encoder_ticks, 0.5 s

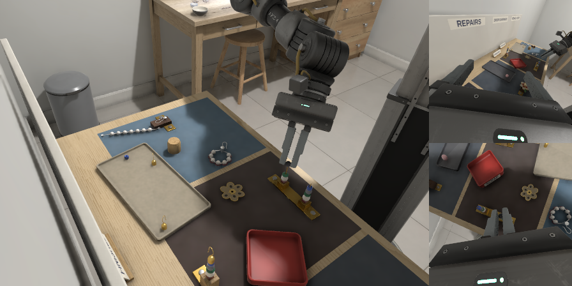R joints 4 37 -63 122 27 -64 -151, 385 -171 78, 59 17 -79, 27 -96 0, 10. L joints 67 46 -118 64 28 51 -107, 604 259 214, 24 -94 -24, -97 -23 -7, 110. Torso joints 945. Base. Camera 842 -10 507, -61 -46 -65, -63 77 4
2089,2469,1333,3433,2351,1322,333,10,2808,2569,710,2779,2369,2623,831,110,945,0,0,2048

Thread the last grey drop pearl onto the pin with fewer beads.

2084,2463,1330,3389,2333,1361,355,0,2808,2569,710,2779,2369,2623,831,110,945,0,0,2048
